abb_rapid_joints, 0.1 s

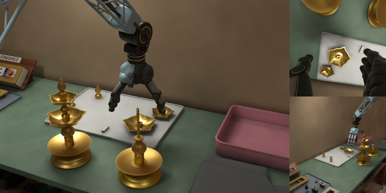R joints -14 39 -1 96 5 42 -116, 752 179 136, 3 5 -100, -59 81 2, 152, tips 0 -90 176, 30 87 178, 0 87 178, -30 87 178. Torso joints 487. Base. Camera 47 -746 780, 55 69 -46, 78 -63 -2
MoveAbsJ [-14.2,38.8,-1.0,96.3,4.6,42.5,-116.1], vmax, fine, tool0;
g_MoveTo 152.3;
Set_thumb [0.0,-89.7,176.1];
Set_index [30.3,87.3,178.2];
Set_middle [0.0,87.2,178.5];
Set_ring [-30.3,87.3,178.2];
Set_torso [487.1];
Set_base [0.0,0.0,0.0];

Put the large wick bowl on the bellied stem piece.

MoveAbsJ [-17.4,44.1,-1.9,90.1,3.8,44.3,-111.4], vmax, fine, tool0;
Set_thumb [0.0,-90.3,176.0];
Set_index [30.3,88.0,178.0];
Set_middle [0.0,87.7,178.3];
Set_ring [-30.3,87.7,178.2];
